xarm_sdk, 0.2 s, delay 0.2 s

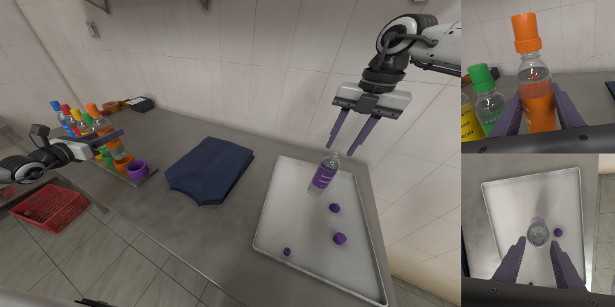R 576 -207 229, 0 0 -100, -44 -90 0, 44. L 544 585 184, 99 0 -16, 0 -100 0, 47. Base. Head 14 40. Camera 153 20 504, 74 18 -64, 24 -97 0
right.set_servo_cartesian([575.8, -206.9, 228.7, -180.0, -0.2, -26.4])
right.set_gripper_position(294)
left.set_servo_cartesian([544.3, 585.4, 184.3, 179.3, -80.5, 0.8])
left.set_gripper_position(311)
base.move(0.0, 0.0, 0.0)
head.move(13.7, 40.1)

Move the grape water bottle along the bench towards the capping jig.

right.set_servo_cartesian([576.0, -207.9, 218.1, -179.9, -0.2, -26.4])
left.set_servo_cartesian([543.9, 584.4, 174.7, 179.4, -80.5, 0.7])
left.set_gripper_position(287)
base.move(-0.1, 0.0, 0.0)
head.move(13.9, 40.1)
